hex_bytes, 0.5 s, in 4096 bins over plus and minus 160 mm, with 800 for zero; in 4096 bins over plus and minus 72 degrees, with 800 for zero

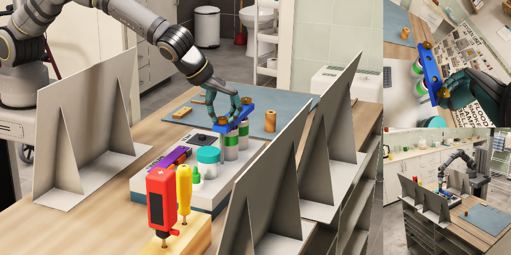R 65 510 1256, 0 100 1, 99 0 12, 21, tips 13 23 104, 20 56 105, 5 57 105. Base. Camera 689, -1 39 92, 100 1 0

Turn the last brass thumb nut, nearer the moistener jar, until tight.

8037FC80C80F7FFA7EF0D80085B7CF7FC7C27EC8037BE7E9800800800
